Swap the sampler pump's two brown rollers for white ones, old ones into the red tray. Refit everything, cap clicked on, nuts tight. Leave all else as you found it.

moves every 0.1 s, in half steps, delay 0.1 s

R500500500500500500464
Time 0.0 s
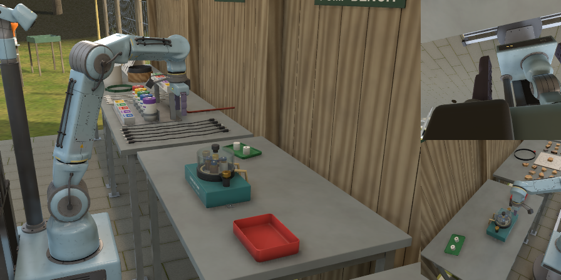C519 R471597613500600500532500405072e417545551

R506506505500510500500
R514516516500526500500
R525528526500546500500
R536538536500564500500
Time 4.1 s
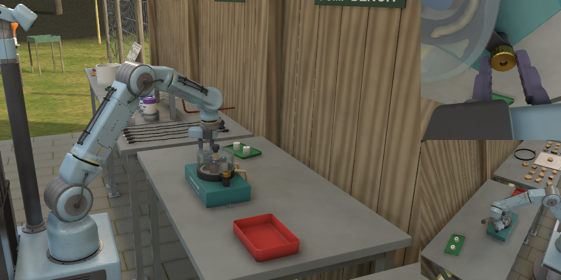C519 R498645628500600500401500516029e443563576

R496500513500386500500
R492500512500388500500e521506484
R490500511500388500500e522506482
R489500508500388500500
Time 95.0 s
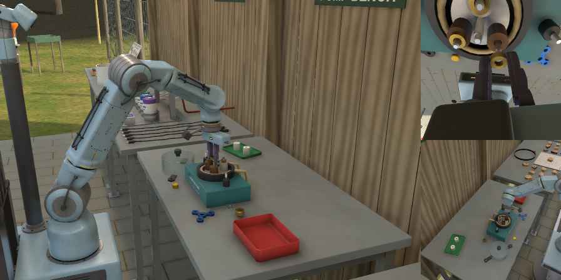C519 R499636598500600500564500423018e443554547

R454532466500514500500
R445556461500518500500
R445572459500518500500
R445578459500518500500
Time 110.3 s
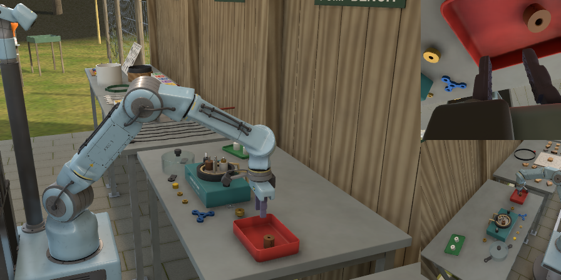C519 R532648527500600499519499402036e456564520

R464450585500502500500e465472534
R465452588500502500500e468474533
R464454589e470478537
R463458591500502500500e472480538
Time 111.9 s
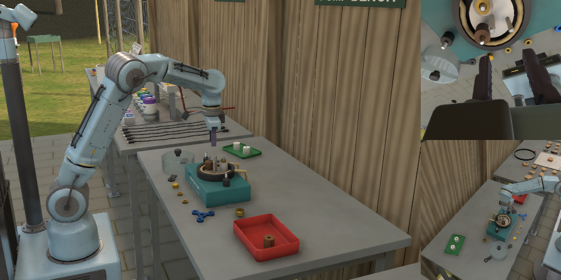C519 R500626606500600499511499401036e440554553

R491580522
R496570509
R498554504
R501534498500500500495
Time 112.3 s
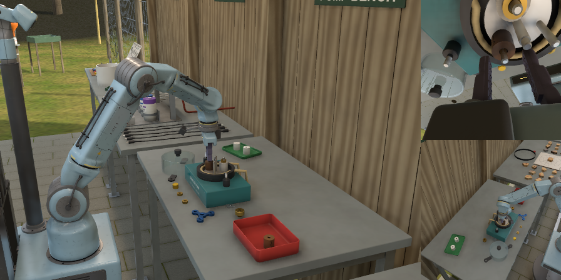C519 R497643613500600500511500401036e446558557

R501514494
hold
R501498498
R501500498500500500490
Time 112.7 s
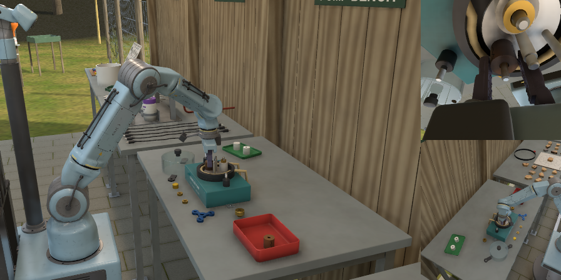C519 R497647612500600500510500401031e448559558

hold
R500500500
hold
hold
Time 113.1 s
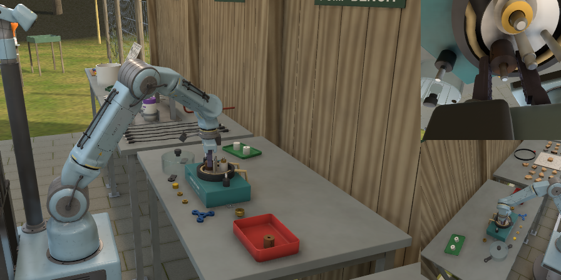C519 R497647612500600500510500401028e448559558

R500500500500500500490
hold
hold
R500482500
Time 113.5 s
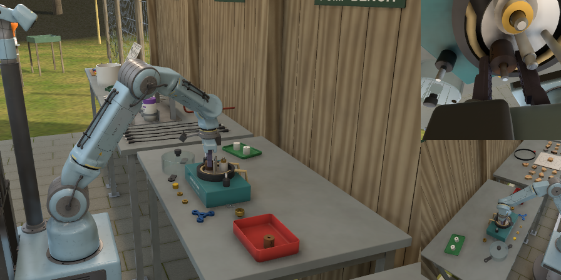C519 R497647612500600500510500401028e448559558

R500462500
R500450500
R500452500
R500448500
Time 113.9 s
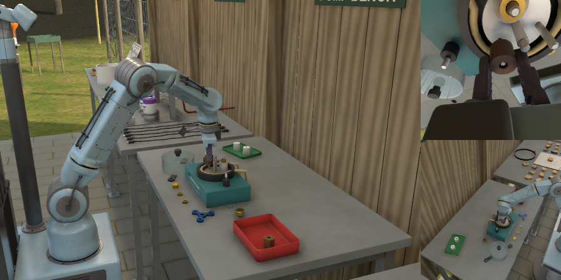C519 R497641612500600500510500401028e445558557

R501448494
R510454476500504500500
R520464456500506500500
R530478432500510500500
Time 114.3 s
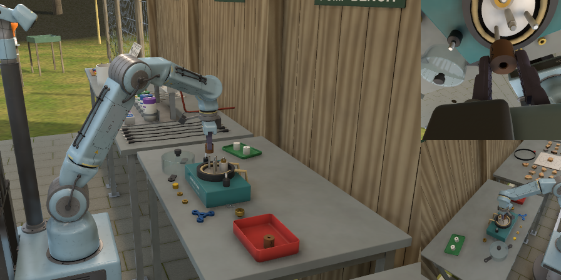C519 R498630610500600500509500400028e442555555

R536492415500512500500
R540504406500514500500
R542514407500514500500e508498462
R539518408500512500500e513502462
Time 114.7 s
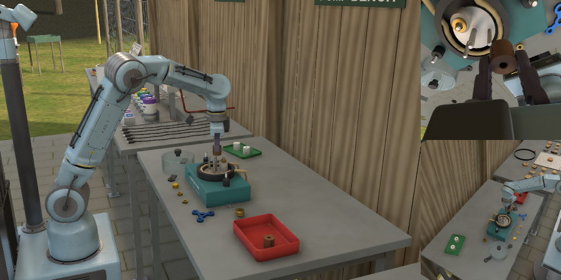C519 R505627593500600500501500400028e440553548

R540522406500514500500e515504465
R538526411498514499500e515508470
R538528411498512499500
R540528411500512500500
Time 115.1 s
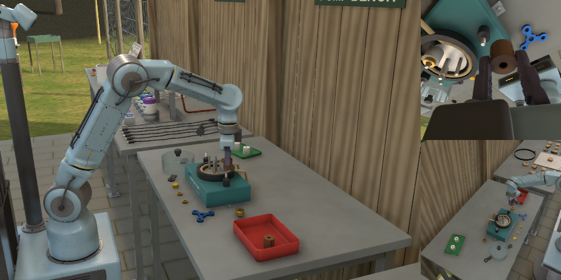C519 R514632573500600500491500400028e443554540

R541530409500514500500
R539532410500514500500
R538534411500512500500
R539534410500512500500
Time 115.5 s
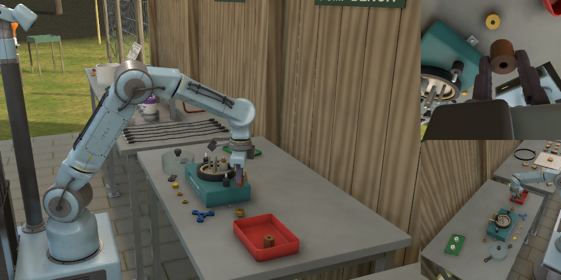C519 R523639553500600500481500402028e449557533

R539536412500512500500
R538536416498512499500
R534536423498512499500
R525528441500510500500
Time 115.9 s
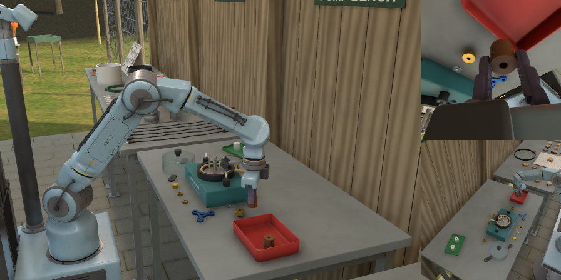C519 R531647534500600500472500404028e456563526

R518520460
R509512482
R503504495
hold
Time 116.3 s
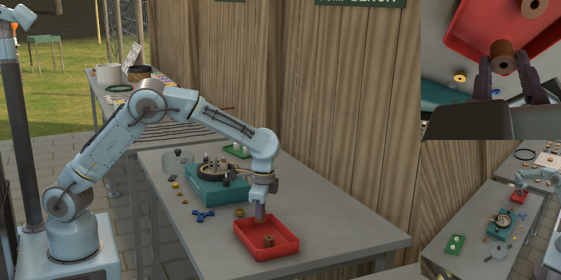C519 R535652524500600500468500405028e460567522

R498500499500502500500
hold
hold
R502520501e507506490
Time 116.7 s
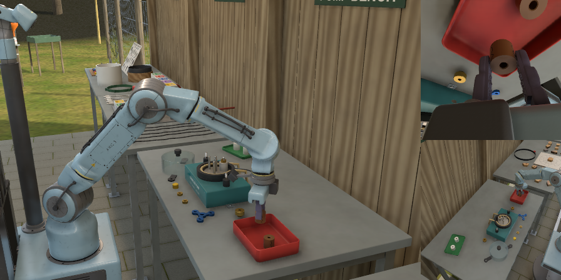C519 R535652524500600500467500406028e460567522

R502542501
R501552498
R502544501
R501534503
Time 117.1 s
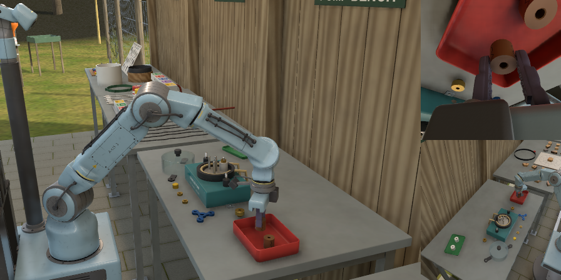C519 R535659524500600500467500406028e462569520

R500522500
R498510499
hold
R500500500
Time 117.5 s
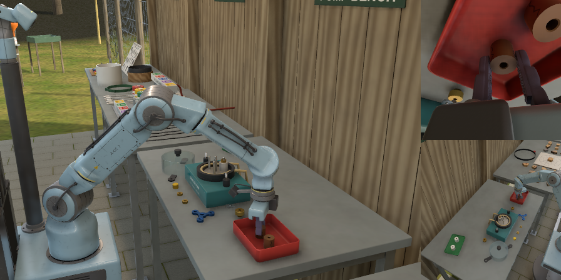C519 R535664524500600500467500406028e464571520

hold
R500500500500500500510
R500500500500500500508
hold
hold
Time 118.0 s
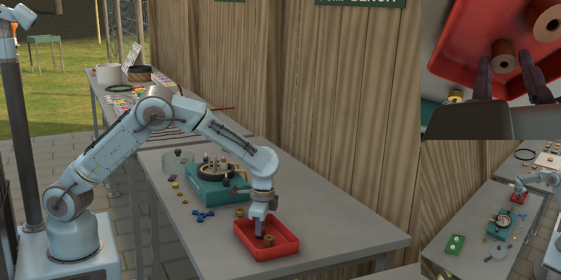C519 R535664524500600500467500406036e464571520

hold
R501498503
R502496505
R502480505
R500460500
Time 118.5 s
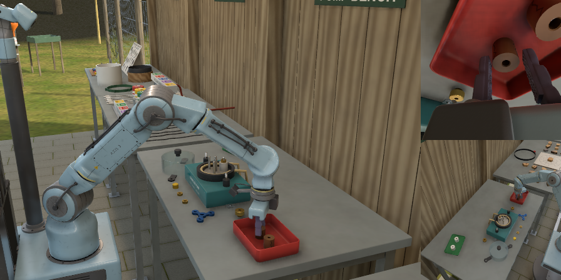C519 R535664525500600500467500406036e464571521

R491436496
R481422493
R472410493
R467408490
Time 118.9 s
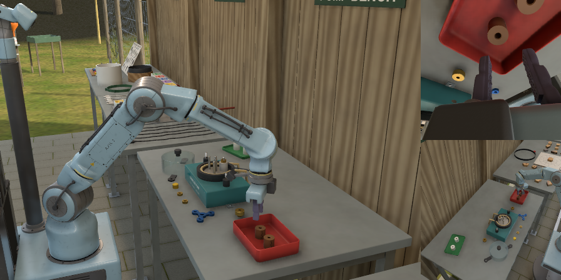C519 R533649524500600500467500406036e459566521

R463408488
R466418487
R475436492
R480454495
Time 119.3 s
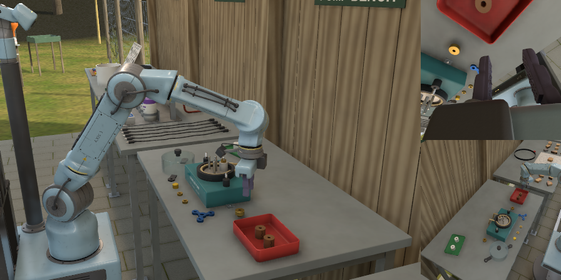C519 R525630521500600500467500406036e447557523

R490478497
hold
R503500499
hold
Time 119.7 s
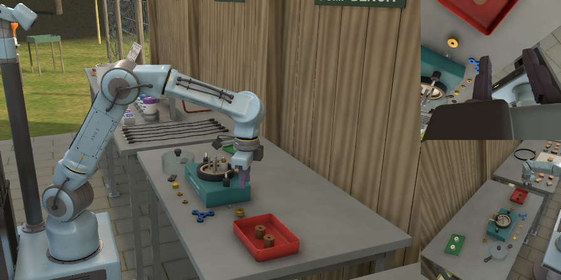C519 R523626521500600500467500406036e443555523

R500500500
B500506500
B500515500
B500527500
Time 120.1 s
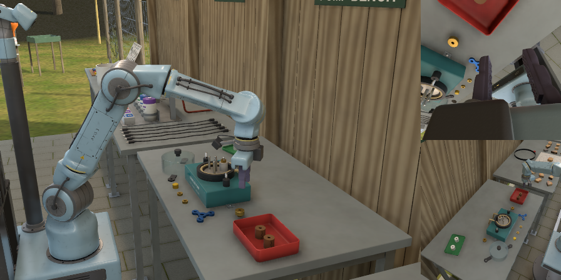C519 R523626522500600500467500406036e443555524

B500537499
B500546499
B500553499
B500558500
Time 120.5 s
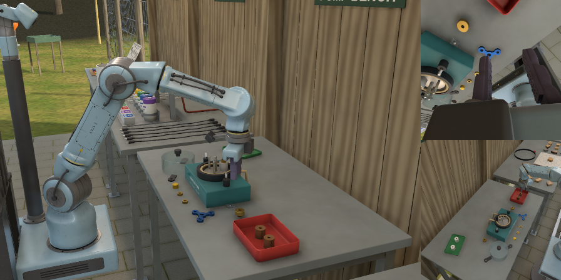C519 R518625538500600500467500406036e438555538

B500563499
B499564499
B499564499
B500562500
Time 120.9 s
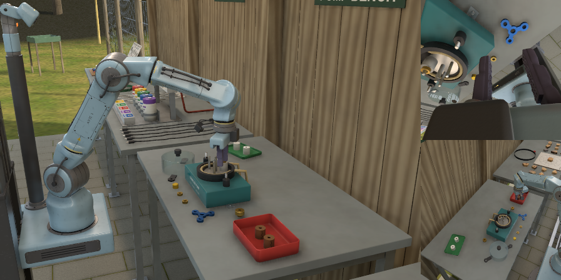C519 R508625564500600500467500406036e430555563

B500556499
B500551499
B500544499
B499535500
